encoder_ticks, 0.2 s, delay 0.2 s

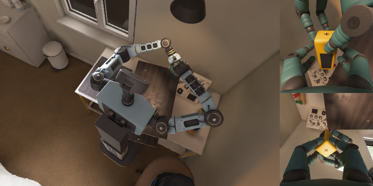R joints 129 50 -90 121 97 -92 -34, 441 -153 1437, 51 0 -86, -22 97 -13, 12, tips 19 -14 129, 19 14 130, -19 20 130, -19 -20 130. L joints 80 8 -59 70 118 -73 9, 468 -151 1399, -29 -84 -46, -75 50 -43, 62, tips 18 39 131, 19 -39 131, -19 -38 131, -19 39 131. Torso joints 940. Base. Camera -256 -200 2448, 37 16 -91, 56 -82 8
3510,2621,1020,3429,3154,998,1665,12,19,-14,129,19,14,130,-19,20,130,-19,-20,130,2955,2143,1372,2848,3390,1218,2150,62,18,39,131,19,-39,131,-19,-38,131,-19,39,131,940,0,0,2048

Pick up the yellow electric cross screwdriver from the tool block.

3512,2622,1021,3430,3154,998,1665,0,17,18,109,21,-34,81,-17,-30,85,-17,32,85,2954,2143,1371,2849,3389,1220,2151,53,18,34,131,19,-34,131,-19,-33,131,-19,34,131,940,0,0,2048
